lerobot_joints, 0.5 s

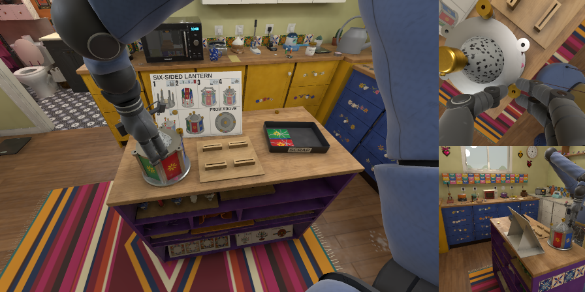R joints 133 7 -110 123 -59 22 -8, 547 119 167, 13 -2 -99, -83 -56 -10, 12, tips 0 -18 176, 15 15 177, -15 17 177. Torso joints 573. Camera 137 -18 554, 72 -13 -68, -18 -98 0
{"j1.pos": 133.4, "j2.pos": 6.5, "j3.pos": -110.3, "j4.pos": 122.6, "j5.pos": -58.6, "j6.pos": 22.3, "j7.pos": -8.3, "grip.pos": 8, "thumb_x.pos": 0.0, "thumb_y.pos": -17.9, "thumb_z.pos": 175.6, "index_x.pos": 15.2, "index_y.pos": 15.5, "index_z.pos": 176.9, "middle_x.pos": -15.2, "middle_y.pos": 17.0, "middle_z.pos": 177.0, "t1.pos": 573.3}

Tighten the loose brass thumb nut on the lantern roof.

{"j1.pos": 130.1, "j2.pos": 7.6, "j3.pos": -107.0, "j4.pos": 122.1, "j5.pos": -63.4, "j6.pos": 22.1, "j7.pos": 45.9, "grip.pos": 0, "thumb_x.pos": 0.0, "thumb_y.pos": -9.0, "thumb_z.pos": 172.2, "index_x.pos": 15.2, "index_y.pos": 8.2, "index_z.pos": 174.4, "middle_x.pos": -15.2, "middle_y.pos": 9.1, "middle_z.pos": 174.1, "t1.pos": 573.7}
